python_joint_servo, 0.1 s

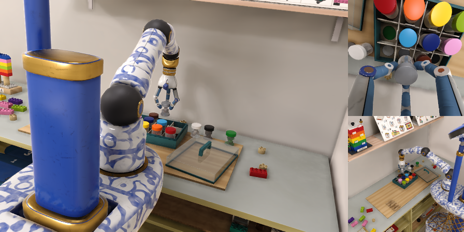R joints -8 57 4 58 -4 65 -64, 660 108 136, 0 0 -100, 25 97 0, 38, tips 0 -28 146, 24 14 146, -22 13 146. Torso joints 577. Base. Camera -629 -392 625, 88 31 -36, 37 -93 10
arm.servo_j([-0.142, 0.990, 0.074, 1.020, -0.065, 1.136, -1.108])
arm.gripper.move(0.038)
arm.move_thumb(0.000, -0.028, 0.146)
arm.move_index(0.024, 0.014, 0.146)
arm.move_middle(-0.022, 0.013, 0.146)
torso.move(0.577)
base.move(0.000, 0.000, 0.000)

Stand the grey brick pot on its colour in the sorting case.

arm.servo_j([-0.146, 0.991, 0.073, 1.017, -0.067, 1.138, -1.105])
arm.gripper.move(0.023)
arm.move_thumb(0.000, -0.013, 0.140)
arm.move_index(0.006, 0.003, 0.138)
arm.move_middle(-0.005, 0.002, 0.137)
base.move(0.000, -0.012, 0.000)
